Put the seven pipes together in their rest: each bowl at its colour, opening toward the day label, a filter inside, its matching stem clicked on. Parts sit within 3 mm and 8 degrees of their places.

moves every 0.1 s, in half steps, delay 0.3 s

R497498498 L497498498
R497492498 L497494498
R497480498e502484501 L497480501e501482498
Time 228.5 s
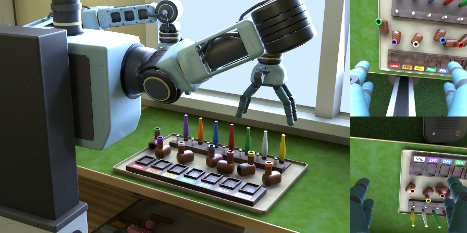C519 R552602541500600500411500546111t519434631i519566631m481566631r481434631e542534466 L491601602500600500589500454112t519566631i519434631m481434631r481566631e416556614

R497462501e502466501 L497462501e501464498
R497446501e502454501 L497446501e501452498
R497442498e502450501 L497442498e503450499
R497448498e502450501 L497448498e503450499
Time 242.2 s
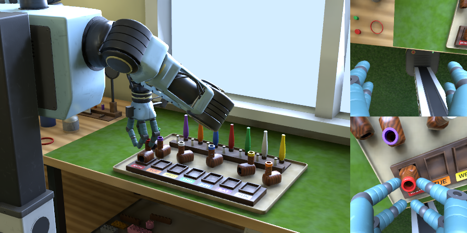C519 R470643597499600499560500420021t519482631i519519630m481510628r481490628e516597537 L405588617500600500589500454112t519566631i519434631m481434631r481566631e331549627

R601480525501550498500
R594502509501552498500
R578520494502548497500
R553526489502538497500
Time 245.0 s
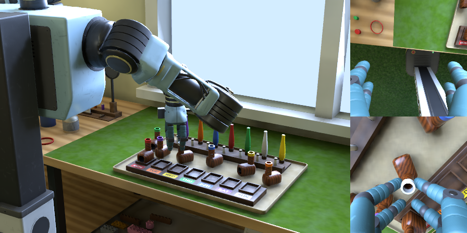C519 R495648603500600500512500401013t519485630i519514630m481510629r481490629e520595531 L405588617500600500589500454112t519566631i519434631m481434631r481566631e332549627

R499488497500502500500
R501480496500506500500
R502472494500524500500
R504470491500546500500
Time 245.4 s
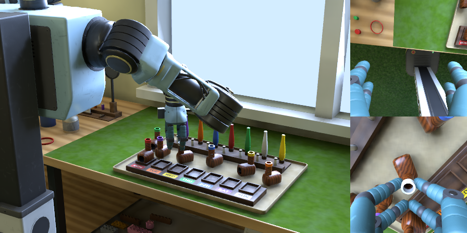C519 R495648603500600500512500401013t519485631i519514630m481507627r481493627e521595531 L405588617500600500589500454112t519566631i519434631m481434631r481566631e332549627

R512468482500568500500e498508484
R523466472500584500500
R537468462500592500500
R547472457500596500500
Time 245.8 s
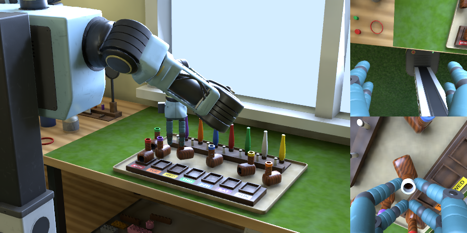C519 R495643602500600500495500400013t519485630i519514630m481507627r481493627e521595530 L405588617500600500589500454112t519566631i519434631m481434631r481566631e332549627

R558476452498596499500
R566480447498594499500
R572484442498592499500
R577486438500590500500
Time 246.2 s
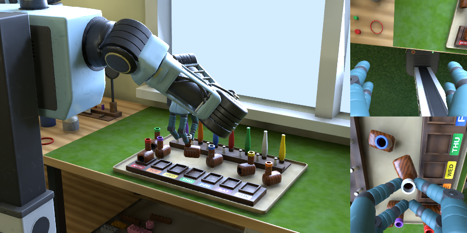C519 R501639597500600501449500414013t519485630i519514630m481507627r481493627e522595524 L405588617500600500589500454112t519566631i519434631m481434631r481566631e331549627

R582490434500590500500e511480428
R586492432498590499500
R587496430498588499500
R588498428498588499500
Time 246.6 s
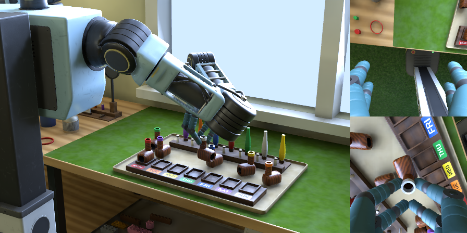C519 R515635586500600500408500461013t519485630i519514630m481507627r481493627e525593512 L406588617500600500589500454112t519566631i519434631m481434631r481566631e331549627

R586502427498588499500
R586504427498588499500
R582508427498588499500e498468441
R578512429499588497500e491478448
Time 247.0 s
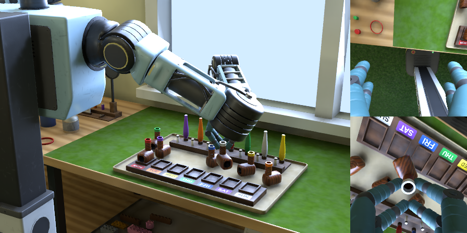C519 R530635574500600500401500514013t519485630i519514630m481507627r481493627e527588499 L406588616500600500589500454112t519566631i519434631m481434631r481566631e331549627

R564514439499580497500
R550516449499568497500
R530516465498548499500
R518516476498528499500
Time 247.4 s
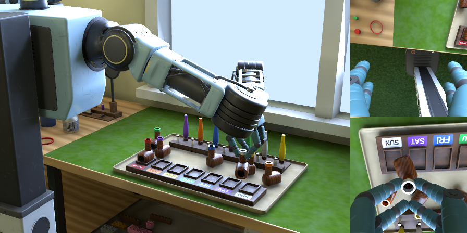C519 R545637562500600500422500563013t519485630i519514630m481507627r481493627e527581488 L406588616500600500589500454112t519566631i519434631m481434631r481566631e331549627

R508510488500512500500
hold
hold
hold
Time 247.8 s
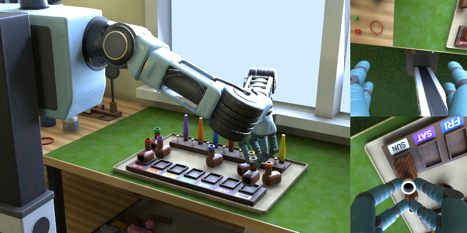C519 R551640556500600500442500582013t519485630i519514630m481507627r481493627e525582484 L406588616500600500589500454112t519566631i519434631m481434631r481566631e332548627

hold
hold
hold
R496498499
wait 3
R496502499499496502500
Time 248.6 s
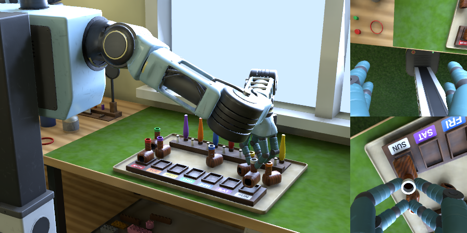C519 R551640556500600500443500582013t519485630i519514630m481507627r481493627e525582484 L406588616500600500589500454112t519566631i519434631m481434631r481566631e332548627

R494506501498494503500
R494510501499494502500
R496514499
R497514498
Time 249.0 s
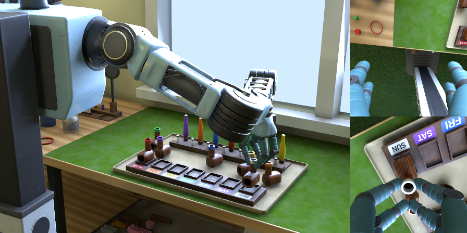C519 R551640556500600500443500582013t519485630i519514630m481507627r481493627e525582484 L406588616500600500589500454112t519566631i519434631m481434631r481566631e332548627

R498514496
hold
hold
hold
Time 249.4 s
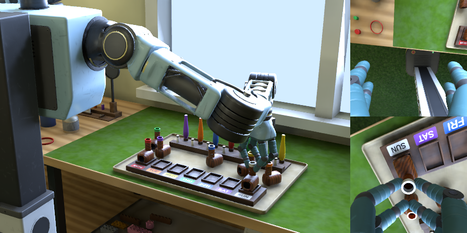C519 R550643556499600499440500580012t519485630i519514630m481507627r481493627e525582484 L406588616500600500589500454112t519566631i519434631m481434631r481566631e332548627

hold
Rt500503499i500494498m500499500r500501500
R498496499t500500499i500501500m500501500r500501500
Rt500498500i500502500m500502500r500498500
R498494499t500496500i500504500m500504500r500496500
R502488501500498500500t500489501i500510500m500513502r500487502
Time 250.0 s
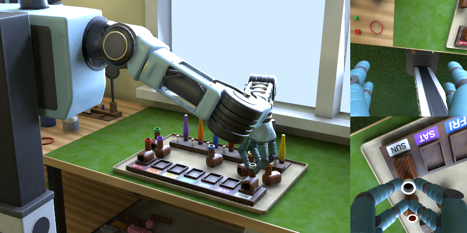C519 R550644556499600499440500580013t519485631i519515631m481507628r481493628e524583484 L406588616500600500589500454112t519566631i519434631m481434631r481566631e332548627

R506482506500494500500t500488500i500511500m500516502r500484502
R523480523500484500500t500492500m500515502r500485502
R540482541501474498500t500497500m500510502r500490502
R555486555501466498500r500494501
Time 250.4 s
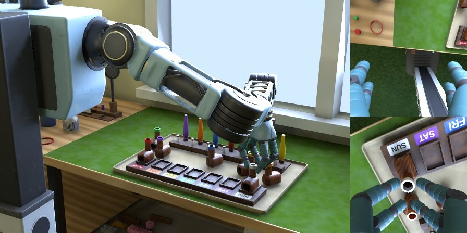C519 R551643556499600499440500580027t519478631i519521631m481514629r481486629e525583484 L406588616500600500589500454112t519566631i519434631m481434631r481566631e332548627

R557492559502466497500m500503501
R543498547501472498500
R527502532501480498500
R513502516501488498500m500501500
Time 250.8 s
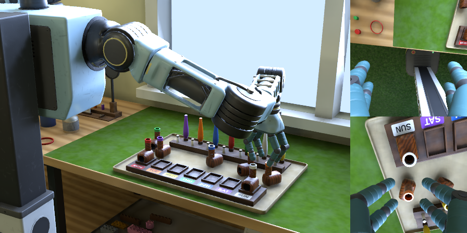C519 R558640563499600499428500570039t519472631i519528631m481526631r481474631e528583492 L406588616500600500589500454112t519566631i519434631m481434631r481566631e332548627

hold
hold
hold
hold
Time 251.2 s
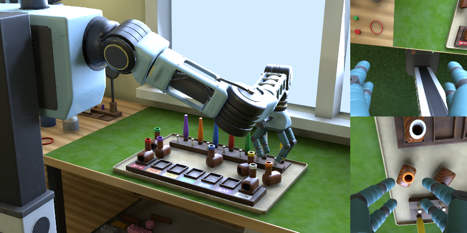C519 R563641569499600500421500561039t519472631i519528631m481527631r481473631e529585500 L406588616500600500589500454112t519566631i519434631m481434631r481566631e332548627

hold
R497512498501498498500t500512500i500489500m500488500r500511500
R495526497501496498500i500488500
R495536497500496500500t500512500i500488500m500488500r500511500
R495534497t500505500i500495500m500495500r500504500
R497524498t500501500m500496500r500504500
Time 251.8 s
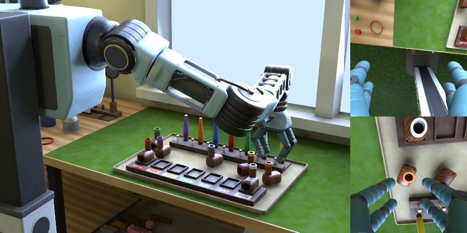C519 R563641569500600500420500560035t519474631i519526631m481526631r481475631e529585500 L406588616500600500589500454112t519566631i519434631m481434631r481566631e331548627

R498514499t500503499i500495499m500496499r500503499
R498506499t500506497i500490496m500492496r500508497
Rt500508497i500488495m500490495r500509496
hold
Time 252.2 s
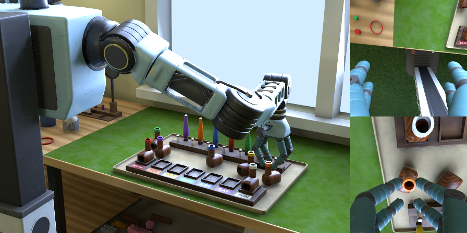C519 R563647569500600500419500559017t519484631i519517631m481515631r481484631e528587501 L406588616500600500589500454112t519566631i519434631m481434631r481566631e332548627

Rt500508498i500488496m500494498r500506498
Ri500489496
R498496499
R497486498500496500500i500488496
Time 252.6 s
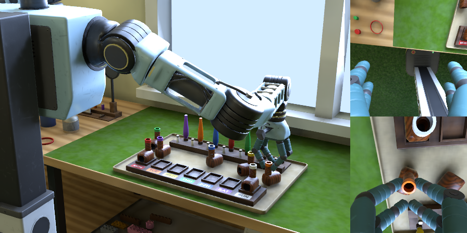C519 R563648569500600500419500559013t519486630i519515630m481507628r481491628e528587501 L406588616500600500589500454112t519566631i519434631m481434631r481566631e332548627

R494476498500490500500
R487470498500470500500
R476468501500448500500
R460466502500424500500
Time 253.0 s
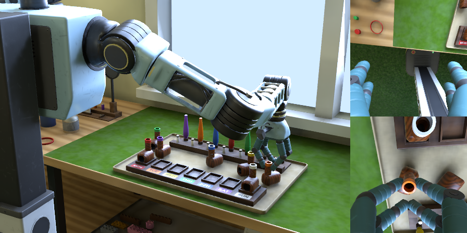C519 R563648569500600500419500559012t519487631i519515631m481506628r481493628e528587501 L406588616500600500589500454112t519566631i519434631m481434631r481566631e332548627

R446464505500408500500
R432464508500400500500e506484487
R426468511500396500500
R419472514499396502500
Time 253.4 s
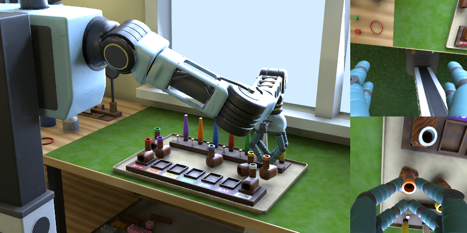C519 R560643569500600500409500541012t519487631i519515631m481506628r481493628e529584498 L406588616500600500589500454112t519566631i519434631m481434631r481566631e332548627

R414476515499398502500
R411480515499398502500
R409484519501398503500
R407488518501400503500
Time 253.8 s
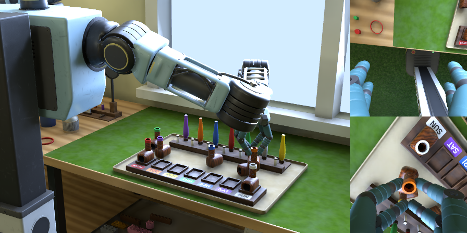C519 R547637571501600500403501474012t519487631i519515631m481506628r481493628e530581496 L406588616500600500589500454112t519566631i519434631m481434631r481566631e332549627

R406490519501400503500
R406492519500402500500
R407496521500402500500
R410498520500402500500
